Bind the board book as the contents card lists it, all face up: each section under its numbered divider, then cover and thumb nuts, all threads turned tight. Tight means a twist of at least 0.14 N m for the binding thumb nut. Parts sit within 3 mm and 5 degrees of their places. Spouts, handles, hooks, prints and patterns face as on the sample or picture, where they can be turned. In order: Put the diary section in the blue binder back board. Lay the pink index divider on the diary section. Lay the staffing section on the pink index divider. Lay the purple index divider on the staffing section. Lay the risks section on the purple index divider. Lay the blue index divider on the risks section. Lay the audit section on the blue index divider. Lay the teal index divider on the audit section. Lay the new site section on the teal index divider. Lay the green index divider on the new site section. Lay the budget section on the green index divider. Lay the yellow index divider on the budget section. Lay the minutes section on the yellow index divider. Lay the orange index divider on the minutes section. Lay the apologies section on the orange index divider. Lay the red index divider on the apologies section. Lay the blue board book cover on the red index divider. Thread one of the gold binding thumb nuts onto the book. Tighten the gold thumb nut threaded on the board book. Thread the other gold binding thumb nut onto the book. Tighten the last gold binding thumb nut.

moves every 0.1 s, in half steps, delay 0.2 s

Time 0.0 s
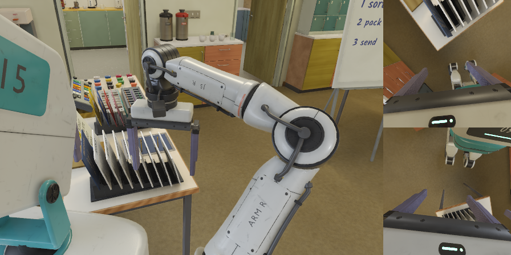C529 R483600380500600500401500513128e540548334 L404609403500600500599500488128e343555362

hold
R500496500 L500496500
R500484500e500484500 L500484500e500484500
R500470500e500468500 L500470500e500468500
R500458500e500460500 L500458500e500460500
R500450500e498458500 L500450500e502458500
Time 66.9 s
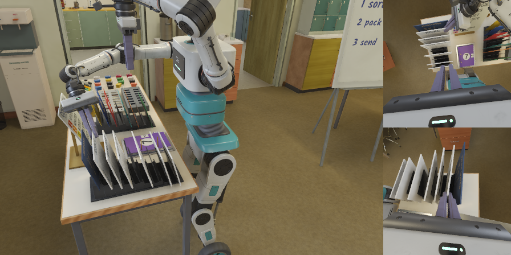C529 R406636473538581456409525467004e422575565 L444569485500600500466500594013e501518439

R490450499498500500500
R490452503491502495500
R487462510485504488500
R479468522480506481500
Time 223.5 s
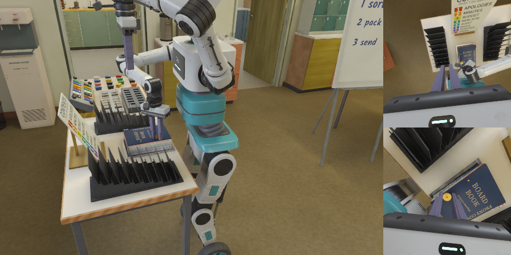C529 R461665522503600501415502552026e417593584 L444569485500600500466500594013e501518439

R498502500504606502500
R498502500504606502500
R498502500504606500500
R498500500504606500500
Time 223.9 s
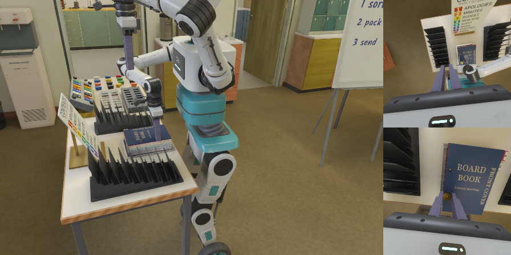C529 R461665522503600500479501598026e418597585 L444569485500600500466500594013e501518439

R500500502506598501500
R500500502504560500500
R500500500502520498500
hold
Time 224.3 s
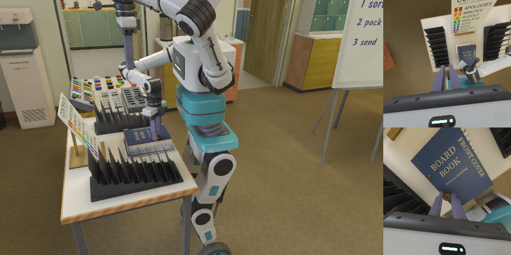C529 R461665522503600500555498584025e419602586 L444569485500600500466500594013e501518439

hold
R500502500500500500511
hold
hold
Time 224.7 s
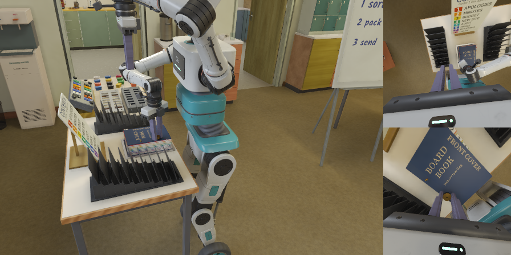C529 R461665522503600500562498578025e420603586 L444569485500600500466500594013e501518439

hold
hold
hold
R500500500500474500500
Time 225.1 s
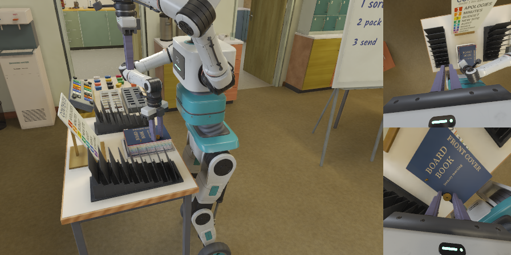C529 R461665522503600500562498578036e420603586 L444569485500600500466500594013e501518439

R500498500498430500500
R500498500496402500500
R500500500496394500500
R502500500498394498500
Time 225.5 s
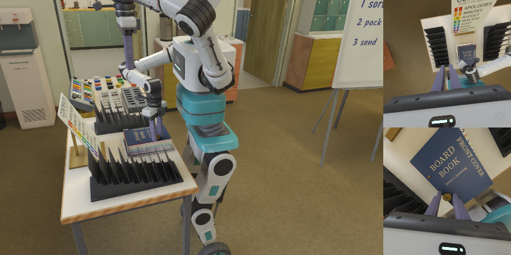C529 R461665522503600501549498587036e419601586 L444569485500600500466500594013e501518439

R500500500498394500500
R500500500496392500500
R500500500496392498500
R500500500496392498500
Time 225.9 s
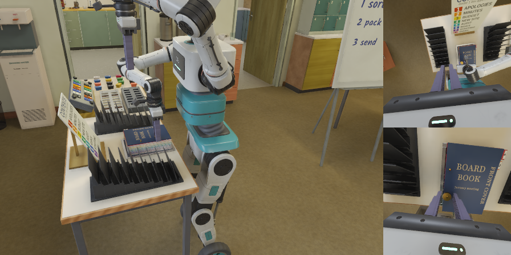C529 R461665522503600501461500592036e418596585 L444569485500600500466500594013e501518439

R500500500496394500500
R500498500496394500500
R500498500496392500500e497476496
R500500500496392498500
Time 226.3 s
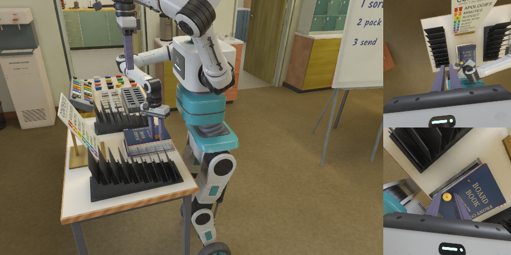C529 R461665523503600501406503534036e417592584 L444569485500600500466500594013e501518439

R500500500496392498500
R500500500496394500500
R500500500496394500500
R500500500496392500500
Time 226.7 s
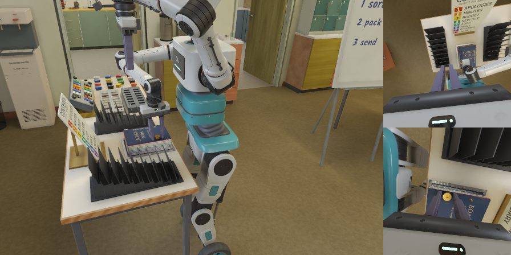C529 R461665522503600501412503453036e416587583 L444569485500600500466500594013e501519439

R500500500496392500500
R502500500496392498500
R500500500498392498500
R498500500498394500500
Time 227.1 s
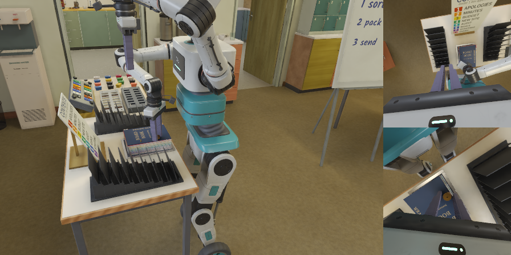C529 R461665523503600500465501406036e416584582 L444569485500600500466500594013e501519439

R500500500496394500500
R500500500496392500500
R500498500496392500500
R500498500496394500500e500482496
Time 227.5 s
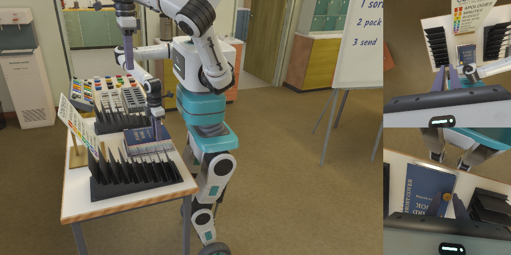C529 R461665522503600501554499416036e416581582 L444569485500600500466500594013e501519439

R500500500496394500500
R500500500496392500500
R500500500496392500500
R500500500498418500500
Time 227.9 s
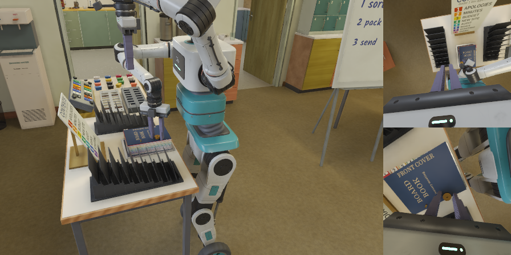C529 R461665523503600500598497482036e416578581 L444569485500600500466500594013e501518439

R500500500500462500500
R500500500500490500500
hold
hold
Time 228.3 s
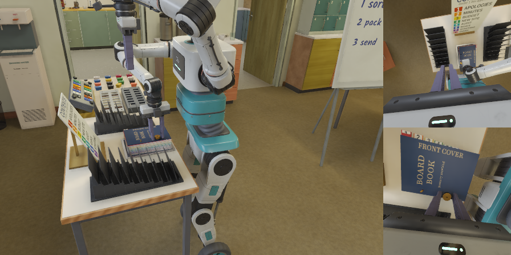C529 R461665523503600501592497539036e416577580 L444569485500600500466500594013e501518439

R500500500500502500464
hold
hold
hold
hold
